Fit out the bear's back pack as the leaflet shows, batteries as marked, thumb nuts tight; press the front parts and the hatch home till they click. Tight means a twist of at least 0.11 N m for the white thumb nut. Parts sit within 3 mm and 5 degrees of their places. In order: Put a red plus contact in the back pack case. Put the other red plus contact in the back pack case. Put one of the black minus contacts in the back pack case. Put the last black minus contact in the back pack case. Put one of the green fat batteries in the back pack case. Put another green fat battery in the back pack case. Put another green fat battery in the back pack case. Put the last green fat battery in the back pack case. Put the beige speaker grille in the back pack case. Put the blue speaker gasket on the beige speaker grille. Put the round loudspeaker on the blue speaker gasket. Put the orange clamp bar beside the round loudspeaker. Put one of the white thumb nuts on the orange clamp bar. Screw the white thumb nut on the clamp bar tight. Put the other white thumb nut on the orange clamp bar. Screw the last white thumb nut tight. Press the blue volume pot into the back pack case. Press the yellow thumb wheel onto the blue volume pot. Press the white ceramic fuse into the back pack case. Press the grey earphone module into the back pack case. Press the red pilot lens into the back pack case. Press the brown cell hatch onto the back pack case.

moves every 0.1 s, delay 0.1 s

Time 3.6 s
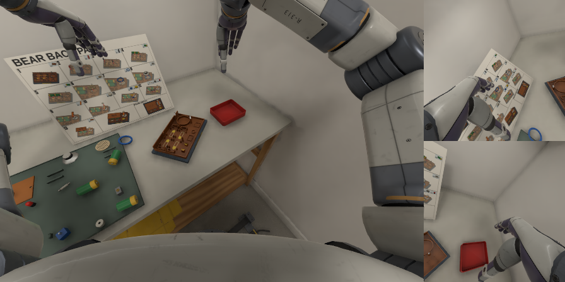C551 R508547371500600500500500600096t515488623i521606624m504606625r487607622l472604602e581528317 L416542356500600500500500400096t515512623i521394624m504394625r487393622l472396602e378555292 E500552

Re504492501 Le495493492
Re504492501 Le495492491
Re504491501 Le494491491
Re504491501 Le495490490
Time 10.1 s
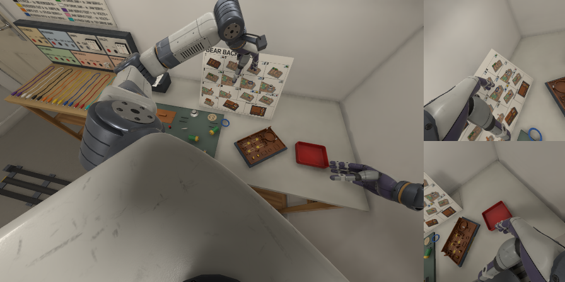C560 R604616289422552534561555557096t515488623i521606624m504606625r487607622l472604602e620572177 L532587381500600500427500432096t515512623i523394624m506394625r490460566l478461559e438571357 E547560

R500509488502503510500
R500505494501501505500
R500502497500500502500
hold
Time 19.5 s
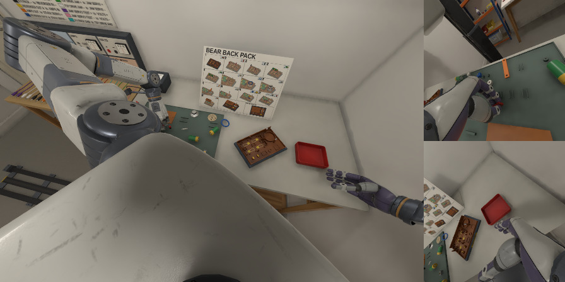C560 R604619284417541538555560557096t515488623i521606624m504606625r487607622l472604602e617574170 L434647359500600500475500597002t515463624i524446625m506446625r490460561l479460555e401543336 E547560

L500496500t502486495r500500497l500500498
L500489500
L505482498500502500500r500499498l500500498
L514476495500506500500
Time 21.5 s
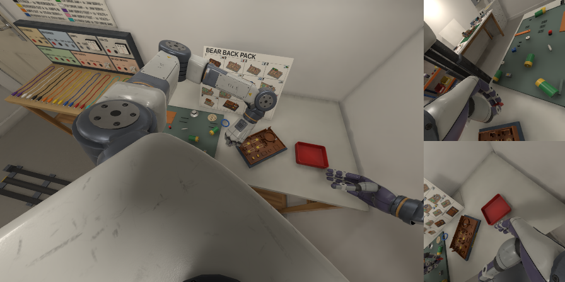C560 R604619284417541538555561557096t515488623i521606624m504606625r487607622l472604602e617575170 L525633328500600500579500561002t515463624i524446625m506446625r490458556l478459551e469565363 E547560

L540508485500515499500
L524514491500509499500
L510516497500504500500
L503512500500502500500
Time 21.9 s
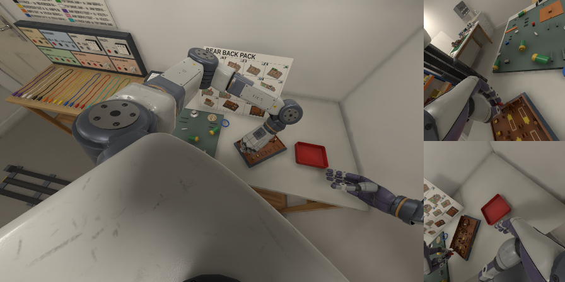C560 R604620284417541538555561557096t515488623i521606624m504606625r487607622l472604602e617575170 L539637322500600500589500545002t515463624i524446625m506446625r490458556l478459551e490568359 E547560

L500507500
hold
hold
L500500500
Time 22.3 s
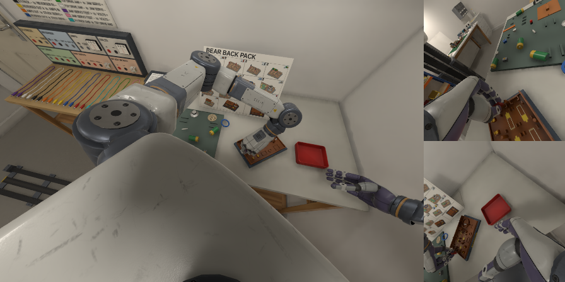C560 R604619284417541538555560557096t515488623i521606624m504606625r487607622l472604602e617575170 L540640322500600500590500544002t515463624i524446625m506446625r490458556l478459551e492570358 E547560

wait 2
L499502500501501496500
L497504501502502490500
L496505501502503489500
L498505500
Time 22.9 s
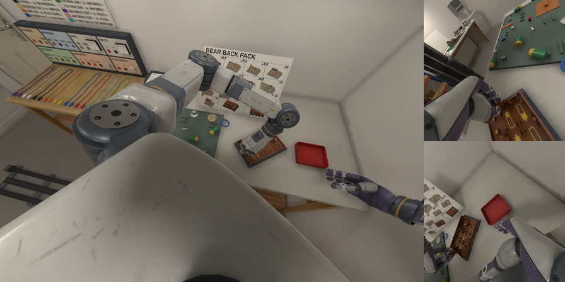C560 R604620284417541538555561557096t515488623i521606624m504606625r487607622l472604602e617575170 L539641323506600501590494543002t515463624i524446625m506446625r490458556l478459551e489570359 E547560

L500506500500500498500
L501506500
L500506500
L500506500
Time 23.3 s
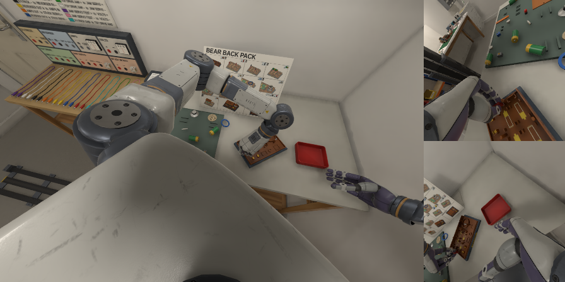C560 R604620284417541538555561557096t515488623i521606624m504606625r487607622l472604602e617575170 L539643323512599502590488542002t515463624i524446625m506446625r490458556l478459551e487570359 E547560

L499506500
L500504500
L500502500
Lt501485494m500505497r500499500
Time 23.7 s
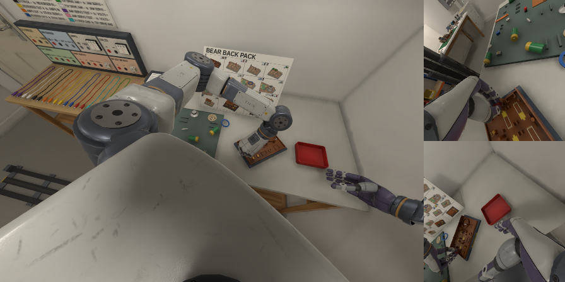C560 R604619284417541538555560557096t515488623i521606624m504606625r487607622l472604602e617575170 L539645323512599502590488542002t515463624i524446625m506447625r490458556l478459551e487571359 E547560

hold
hold
Lt500491497i499504498m500503499
Lt500499500i500501500m500501500
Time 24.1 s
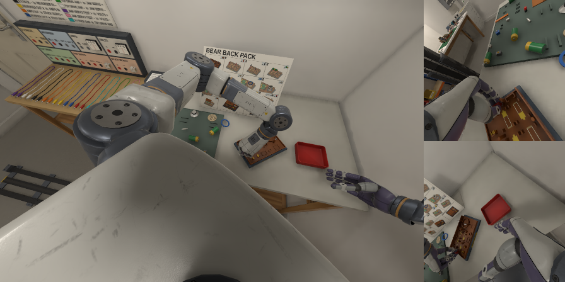C560 R604619284417541538555560557096t515488623i521606624m504606625r487607622l472604602e617575170 L539645323512599502590488542002t515463624i524446625m506446624r490457556l478459551e487571359 E547560

Lt500502500i500498500m500498500
Lt500503500i500496500m500496500
Lt500503500i500496500m500495501
Li500497500m500496501
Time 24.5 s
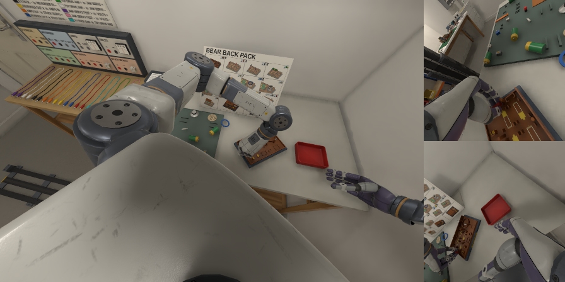C560 R604619284417541538555560557096t515488623i521606624m504606625r487607622l472604602e617575170 L539645323512599502590488542006t515466624i524444625m506446624r490457556l478459551e487571359 E547560

Lt501500500i500497500m500495501r500501501l500500501
Lt500499500i500497500r500502503l500500503
Lt499500500r500501503l500501503
Lt499501500r500501506l501502505
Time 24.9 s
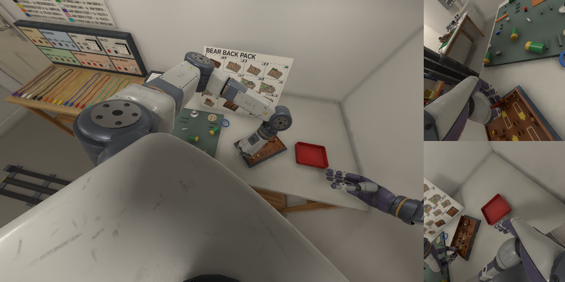C560 R604619284417541538555560557096t515488623i521606624m504606625r487607622l472604602e617575170 L539645323512599502590488542012t516467624i524440625m506440625r490458558l478459552e487571359 E547560

L500498500t500501500
L500495500l500500503
L500491501r500500502l500500502
L500486500r500500502l500500502
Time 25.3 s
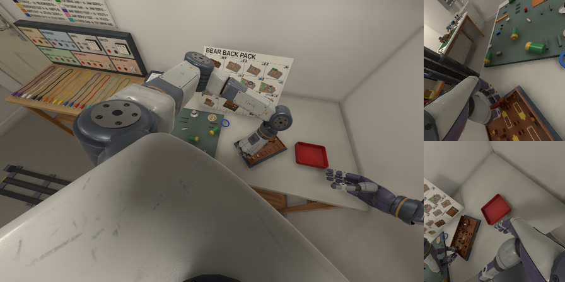C560 R604619284417541538555560557096t515488623i521606624m504606625r487607622l472604602e617575170 L539644323512599502590488542014t515468624i524439625m506439625r490459563l479461557e487571359 E547560

L500483500
L500482500r500500502
L500486500
L500492500
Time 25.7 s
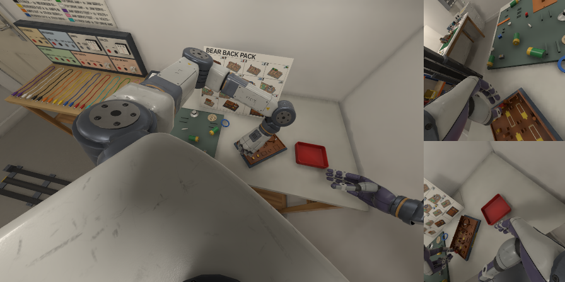C560 R604619284417541538555560557096t515488623i521606624m504606625r487607622l472604602e617575170 L539638323512599502590488542014t515468624i524439625m506439625r490459565l479461559e486568360 E547560

hold
hold
hold
L494501503500504500500t500502500i500498500m500497500
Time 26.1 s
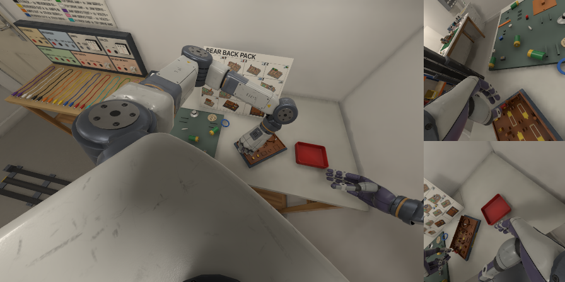C560 R604619284417541538555560557096t515488623i521606624m504606625r487607622l472604602e617575170 L539636323512599502590488542014t515468624i524439625m506439625r490459566l479461559e486567360 E547560

L486501508500508501500
L474500514500513501500
L465500519500518501500
L455501525500523501500
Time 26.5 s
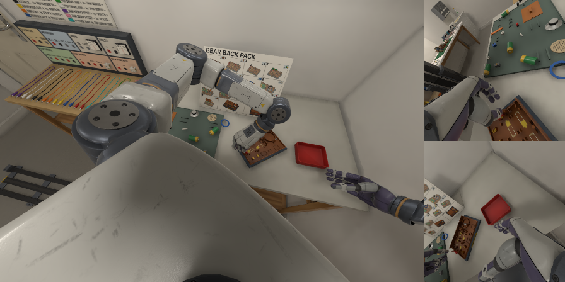C560 R604620284417541538555561557096t515488623i521606624m504606625r487607622l472604602e617575170 L532636327511599500595489529018t515470624i524437625m506436625r490459566l479461559e482566361 E547560

L448501529500527501500
L443501532500530502500e448482506
L441501533501531502500
L440501533501531502500
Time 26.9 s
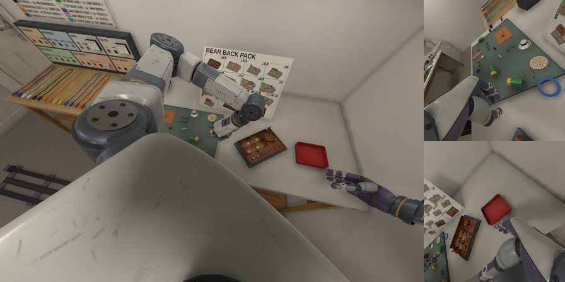C560 R604619284417541538555561557096t515488623i521606624m504606625r487607622l472604602e617574170 L510636339509599496599490491018t515470624i524437625m506436625r490459566l479461559e464561364 E547560

L441500532501531502500
L441500532501531501500
L441501532502530501500
L441501532502530501500
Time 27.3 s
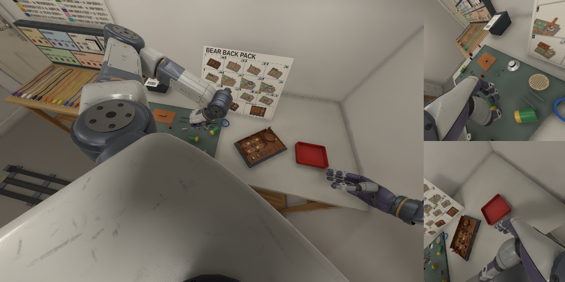C560 R604619284417541538555560557096t515488623i521606624m504606625r487607622l472604602e617574170 L485637352506600493586492449018t515470624i524437625m506436625r490459566l479461559e436554360 E547560

L441501532502531501500
L441501532502531501500
L440501533502531500500e435482435
L439501534502532500500e446481432
